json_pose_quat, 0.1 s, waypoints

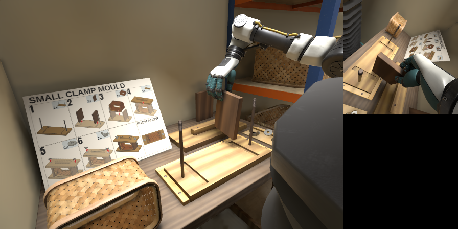R 437 -373 195, -2 -1 -100, 27 96 -1, 11, tips 19 38 125, 22 66 125, 3 63 123, -12 65 122, -28 80 109. Base. Camera 120 212 379, 67 -65 -36, -71 -70 -6
{"arm": {"position": [0.437, -0.373, 0.195], "rotation": [0.010, -0.134, -0.991, 0.005], "gripper": 0.011, "thumb": [0.019, 0.038, 0.125], "index": [0.022, 0.066, 0.125], "middle": [0.003, 0.063, 0.123], "ring": [-0.012, 0.065, 0.122], "little": [-0.028, 0.080, 0.109]}, "base": [0.000, 0.000, 0.000]}

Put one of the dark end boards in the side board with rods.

{"arm": {"position": [0.392, -0.365, 0.198], "rotation": [0.019, -0.122, -0.992, 0.005], "gripper": 0.000, "thumb": [0.019, 0.069, 0.110], "index": [0.021, 0.049, 0.119], "middle": [0.004, 0.049, 0.116]}}
